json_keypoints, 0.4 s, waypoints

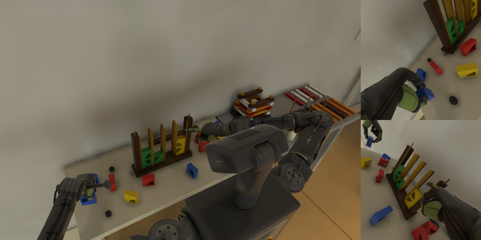R 420 -164 921, 22 15 -96, 78 56 27, 0, tips 28 84 87, 27 143 97, 6 40 64, -10 38 59, -21 38 54. L 414 358 879, 0 1 -100, -95 31 0, 18, tips 16 -29 124, 23 -63 125, 6 -62 126, -10 -40 59, -21 -40 53. Base. Camera -190 346 1736, 64 -40 -66, -49 -87 5
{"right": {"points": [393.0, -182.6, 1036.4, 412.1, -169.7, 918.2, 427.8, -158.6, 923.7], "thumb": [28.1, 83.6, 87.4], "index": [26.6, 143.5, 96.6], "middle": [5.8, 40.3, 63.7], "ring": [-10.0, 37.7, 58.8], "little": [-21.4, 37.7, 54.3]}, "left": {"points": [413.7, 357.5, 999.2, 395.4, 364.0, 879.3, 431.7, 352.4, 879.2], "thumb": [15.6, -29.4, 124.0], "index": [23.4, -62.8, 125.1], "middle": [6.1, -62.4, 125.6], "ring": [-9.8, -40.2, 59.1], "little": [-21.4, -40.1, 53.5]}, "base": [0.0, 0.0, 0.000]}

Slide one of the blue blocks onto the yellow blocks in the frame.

{"right": {"points": [393.3, -183.0, 1036.2, 412.4, -170.0, 918.1, 428.1, -158.8, 923.5], "thumb": [27.8, 83.0, 87.9], "middle": [5.8, 39.7, 64.2], "ring": [-9.9, 37.8, 59.4], "little": [-21.0, 37.6, 54.4]}, "left": {"points": [422.7, 277.6, 1058.5, 411.5, 283.4, 938.6, 434.0, 277.6, 938.5], "thumb": [17.6, -56.2, 113.9], "index": [21.6, -49.3, 120.1], "middle": [5.4, -47.9, 119.3], "ring": [-9.8, -41.7, 56.2], "little": [-21.5, -41.6, 50.7]}}
